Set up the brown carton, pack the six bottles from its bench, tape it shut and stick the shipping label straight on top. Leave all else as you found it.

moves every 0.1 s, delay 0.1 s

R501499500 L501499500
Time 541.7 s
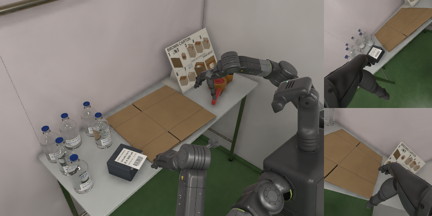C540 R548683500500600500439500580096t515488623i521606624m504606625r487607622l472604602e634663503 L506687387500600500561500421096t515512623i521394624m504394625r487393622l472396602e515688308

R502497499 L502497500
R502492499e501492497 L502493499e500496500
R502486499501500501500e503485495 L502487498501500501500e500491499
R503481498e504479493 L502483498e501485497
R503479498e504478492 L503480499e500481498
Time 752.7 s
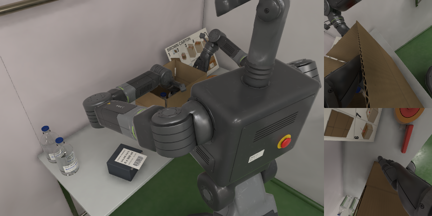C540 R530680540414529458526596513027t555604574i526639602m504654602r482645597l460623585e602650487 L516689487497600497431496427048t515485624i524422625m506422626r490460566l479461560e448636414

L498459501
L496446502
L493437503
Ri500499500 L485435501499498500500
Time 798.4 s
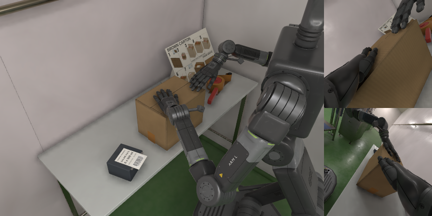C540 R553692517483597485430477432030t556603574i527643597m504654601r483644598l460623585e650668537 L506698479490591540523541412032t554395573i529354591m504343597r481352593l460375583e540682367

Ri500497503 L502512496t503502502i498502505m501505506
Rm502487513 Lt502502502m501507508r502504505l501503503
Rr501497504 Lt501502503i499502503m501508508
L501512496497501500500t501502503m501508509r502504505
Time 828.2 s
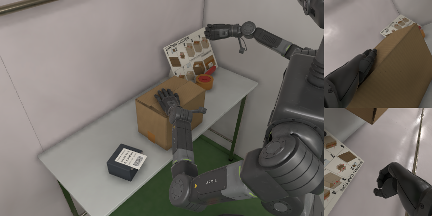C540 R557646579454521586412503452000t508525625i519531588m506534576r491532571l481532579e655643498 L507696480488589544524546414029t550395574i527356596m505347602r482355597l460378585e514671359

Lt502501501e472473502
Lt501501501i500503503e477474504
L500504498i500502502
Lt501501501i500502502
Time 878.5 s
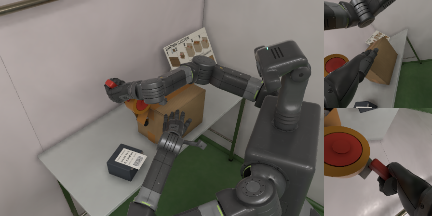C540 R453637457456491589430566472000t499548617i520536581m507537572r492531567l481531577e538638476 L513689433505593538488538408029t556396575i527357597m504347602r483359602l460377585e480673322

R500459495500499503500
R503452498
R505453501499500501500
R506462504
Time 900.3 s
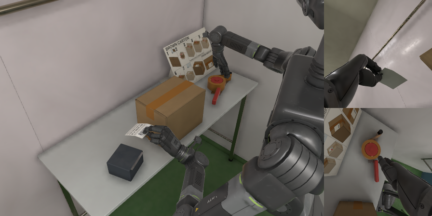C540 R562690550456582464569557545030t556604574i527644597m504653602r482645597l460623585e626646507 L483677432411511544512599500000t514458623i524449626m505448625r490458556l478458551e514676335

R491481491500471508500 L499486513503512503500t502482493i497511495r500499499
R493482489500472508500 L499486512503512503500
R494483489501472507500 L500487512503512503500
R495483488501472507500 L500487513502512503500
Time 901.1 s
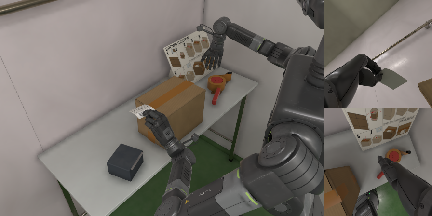C540 R557677541482576438500564577030t556604574i527644597m504653602r482645597l460623585e630641508 L484666445431499573504600505000t514459624i524449625m505448625r490457556l478458551e504667337

R500487486502472508500 L503489514501513502500
R501488485502472508500 L505489514501514502500
R502489485503472509500 L506488514501514502500
R503491485503473509500 L507489515501514502500
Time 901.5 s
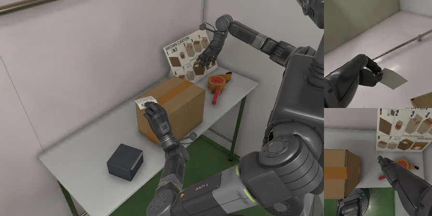C540 R558672535499577436462559571030t556604574i527644597m504653602r482645597l460623585e633640508 L486662452447496585502600506000t514459624i524449625m505448625r490457556l478458551e500663340

R504492486503473509500 L508490516500515502500
R504493486504473510500 L509491517500516502500
R505494486504473511500 L509490517500516501500t502482493i497512495e490484514
R506495486504473511500 L511491517499516501500e490483516
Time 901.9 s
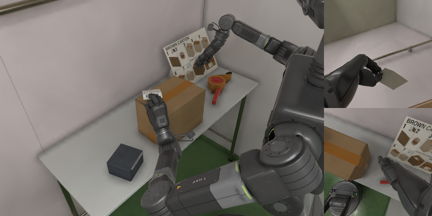C540 R560669530512581443429548552030t556604574i527644597m504653602r482645597l460623585e637640507 L490658460466495594501600506000t514459624i524449625m505448625r490457556l478458551e497657345

R506496486505473512500 L513491518498516501500
R506498487506474513500 L515493519498517501500
R507500488506475513500 L517493520498517501500
R508501489507476514500 L518494521497518501500
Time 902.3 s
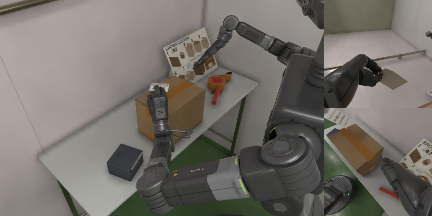C540 R562669526517587454409533527030t556604574i527644597m504653602r482645597l460623585e640641506 L495655467487496599501600504000t514459624i524450625m505448625r490457556l478458551e495652350

R508502490509476514500 L520494522496519501500
R508504491510477515500 L523495523495520501500e499479530
R508505492511478515500 L525495525495520501500e503479534
R510507495513480516500 L527495527494520501500e507480536
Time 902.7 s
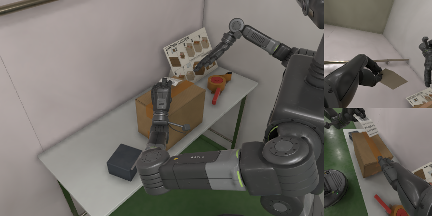C540 R565671523510596473401508493030t556604574i527644597m504653602r482645597l460623585e646648500 L506654478518502598500600498000t514459624i524450625m505448625r490457556l478458551e494643364

R511508497515481516500 L529496528492521501500e511480539
R510508499513485513500 L526496524492519501500e513485534
R507506500511489510500 L520497518494514501500e513493526
R504503499507493506500 L512498510496508501500i496512494e509499515
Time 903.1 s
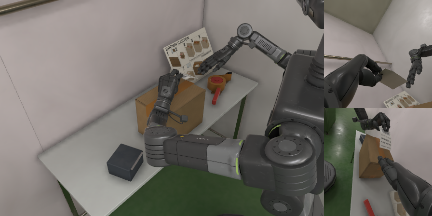C540 R569675523494599492405492468030t556604574i527644597m504653602r482645597l460623585e650656493 L518653489544512589496599488000t514459624i524450625m505448625r490457556l478458551e499637378

L505499503
hold
Lt502483493
hold
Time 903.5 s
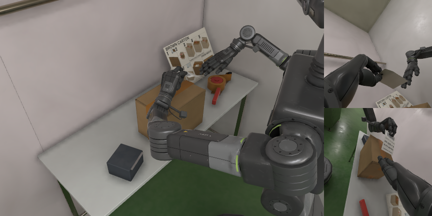C540 R569675523490599496407490464030t556604574i527644597m504653602r482645597l460623585e651657492 L520653491548515586495599486000t514459624i524450625m505448625r490457556l478458551e500638379

L500502499
L499508498499500501500
R499499498 L498515497498500502500e504510499
R498499497 L496520495497500503500e504513497
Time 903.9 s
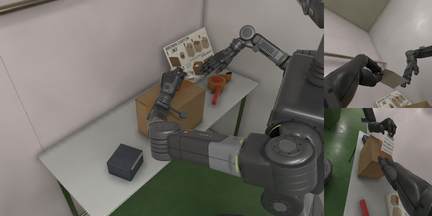C540 R569675523491599496407490464030t556604574i527644597m504653602r482645597l460623585e651657492 L520655491548516586494599485000t514459624i524450625m505448625r490457556l478458551e501639379

R495499495 L494520493496500504500e502512495
R492498492500499501500 L492516491496500504500e499509492
R490498490 L491514489496500504500e497507490
R490499490501499500500 L490514488496500504500e496504490
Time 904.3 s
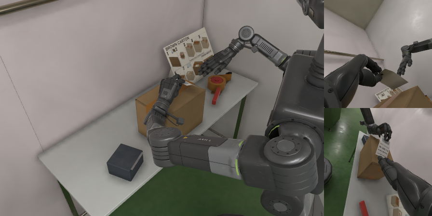C540 R567675521490599496408489463030t556604574i527644597m504653602r482645597l460623585e649657492 L517664489547523585489597479000t514459624i524450625m505448625r490457556l478458551e501644376

R490500490501499500500 L490512487495500505500
R489500489500499500500 L489513486494500505500t503483493i496513494m500510494
R489500488500499500500 L488511486494500506500
R489501488500499500500 L487512486493500507500
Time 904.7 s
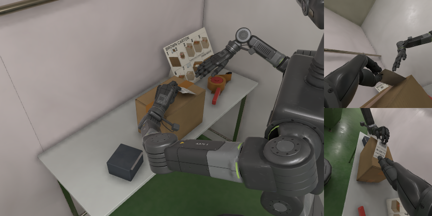C540 R562676517490599496408490462030t556604574i527644597m504653602r482645597l460623585e648657493 L513670483545533583483594472000t514460624i526452624m505448625r490457556l478458551e497643371

R490501489 L489509488494500506500i493512494m501511494
R493500492500499501500 L492507490495500505500
R497500495 L496503494i494511495m499509495
Lt505481493i497509496m497506497
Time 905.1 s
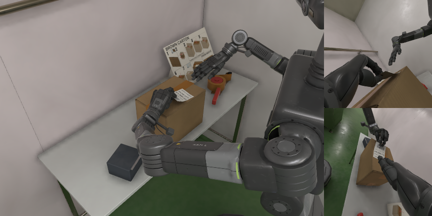C540 R558677514490599496409489461030t556604574i527644597m504653602r482645597l460623585e646658493 L508675479541543580475590465000t512460624i523453624m509449625r490457556l478458551e494640368

R500499499 Lt507480492i499508496m498507496
Li500508496m499509495
Li498509495
hold
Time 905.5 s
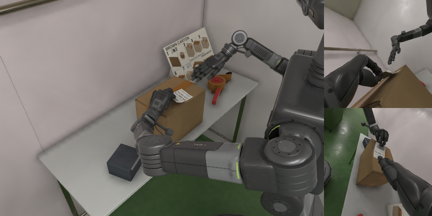C540 R558677514490599496409489461030t556604574i527644597m504653602r482645597l460623585e646658493 L508675479542543580475590464000t512460624i523452624m506448625r490457556l478458551e494640368

hold
R501499498 Li496511495m500511494
hold
hold
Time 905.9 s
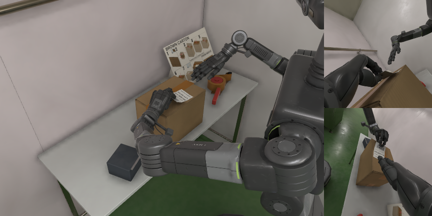C540 R558677514490599496409489461030t556604574i527644597m504653602r482645597l460623585e646658493 L508675479542543580475590465000t513460624i524452624m506448625r490457556l478458551e494640368

Lt506480492m498509495
hold
R499499497
R495500493 L501498498
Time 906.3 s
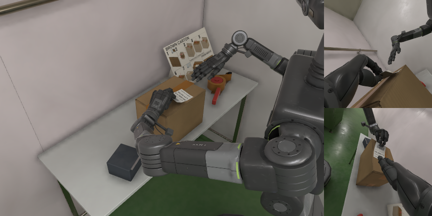C540 R558677514490599496409489461030t556604574i527644597m504653602r482645597l460623585e646658493 L508675479542543580475590465000t513460624i524452624m507448625r490457556l478458551e494640368

R489501487500499500500 L501498498500499500500
R483502481 L500498498500498500500t507480492m499510494
R479502478500499500500 L500499498500497500500
R479504478 L500499498500497500500
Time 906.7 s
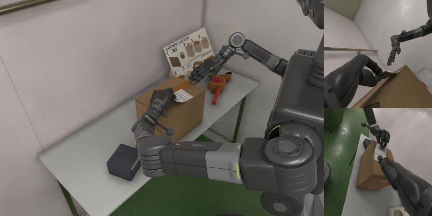C540 R553678508490599496409489460030t556604574i527644597m504653602r482645597l460623585e643660494 L508674479540543581476590464000t513460624i524452624m507448625r490457556l478458551e494640366

R482506480 L501499499500497500500t507480492m498509495
R490512486 L501499499
R496517492
R501521496500499500500
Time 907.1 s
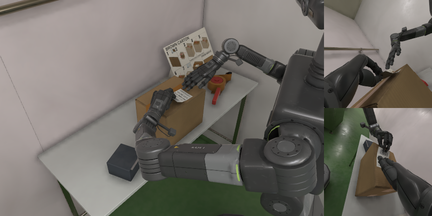C540 R547682502490599496409490460030t556604574i527644597m504653602r482645597l460623585e641662492 L508675479537543582477590463000t514460624i524452624m508448625r490457556l478458551e493640365

R502523497
R502522498
R502521498 Lt508480492
R503521498i500500499
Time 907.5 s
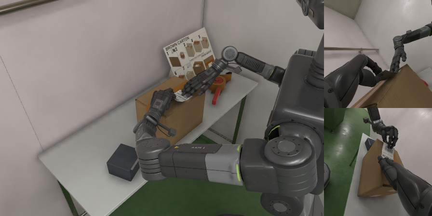C540 R547690501488599495410487459033t556604574i527645595m504658597r482647595l460623585e642666489 L508674479537543582477590463000t514460624i524451625m508449625r490457556l478458551e493640365

R502519498m500496505r501497504
R502516498i501496505r501496505
Ri501493509m501493509r501496506
Ri501492511m501491512r501495507l500501499
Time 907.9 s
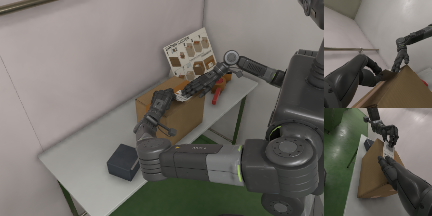C540 R547693501483598494410482459036t556604574i526649589m504661591r482651590l460623585e643667486 L508674479537543582477590463000t514460624i524451625m508449625r490457556l478458551e493640365

Ri501491512m500490513r501494508
Rm500489514r501492510 Lt506487496i497508497m498506497
Ri501492510m500488515r501491511l500499501 Lt501497499i499502499m500501499
Ri501491511m500487516 Lt500501500i500499500m500499500
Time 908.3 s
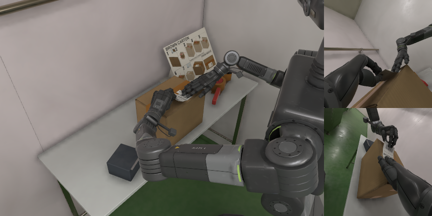C540 R547693501482598494410481460035t556604574i527648591m504660593r482650592l460624584e643667486 L508674479537543582477590463000t514460624i524451625m507448625r490457556l478458551e493640365

Ri501490511m500486516r501490511 Lt500501500i500499500m501499500
Ri501490512m500486516r501489512 Lt501502500i500498500m500498500
Ri501489512m500485517r501488512 Lt501503500i500497500m500497500
Ri500488513m500484517r501488512 Lt501507500i501491500m500492500r500501502l500501501
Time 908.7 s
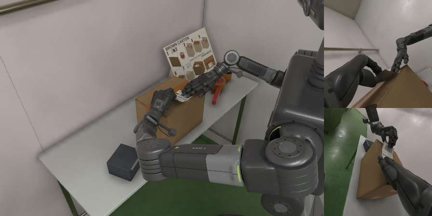C540 R546692501482598494411481460033t556604574i527647593m505658596r482647594l460623585e643667486 L509674479537543582477590463000t514462624i524449625m508446625r490457556l478458551e493640365

R503514498i500487513m500483518r501488512 Lt501508500i500491500m499493500r500502506l501502505
Rm500482518 Lt502507500r500501504l500501503
Ri500487512m500482518r501489511 Ll501502503
Rm500481519r501488512 Lt503502500r500502503l501502503
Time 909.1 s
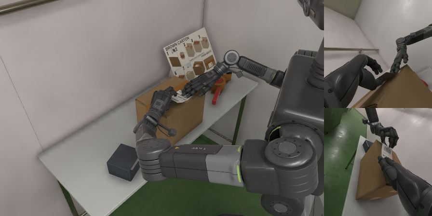C540 R546692501481598493411480460031t556604574i527644596m504656598r482645597l460623585e643667486 L508674479537543582477590463017t514471624i524440625m507439625r490459560l478460555e493640365

Ri500488512m500480519 Lr500502504
Ri500487512m500480519 Lt503499500
Ri500487512r502489511 Lr500500502l500500501
Ri500488512m500480519 Lt503498500l500500501
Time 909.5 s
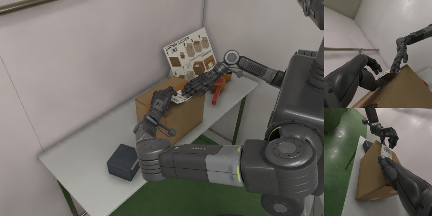C540 R546692501480598493411480460030t556604574i527643597m504655600r482644598l460623585e643667486 L508674479537543582477590463018t514472624i524440625m507439625r490461564l479462558e493640365

Rm500480518r502490510 Lt503498500r500499501
L498500499t502498500r500499501l500499501
Ri500489511m500479518 L497500497t502498500r500499501
Rr502491509 L495500495
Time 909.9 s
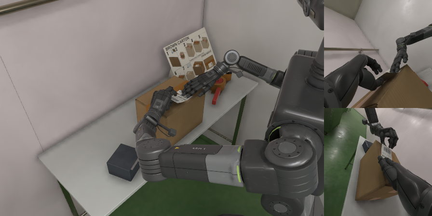C540 R546692501480598493411479460030t556604574i527643597m504655601r482644599l460623585e643668486 L508674478537543582477590463016t515471624i524440625m507439625r490460565l479461559e493640365

L492499493t502498500
Rm500478519r501491509 L489498490t501497500
Ri500489510r501491509 L485496486
L479492480501499499500
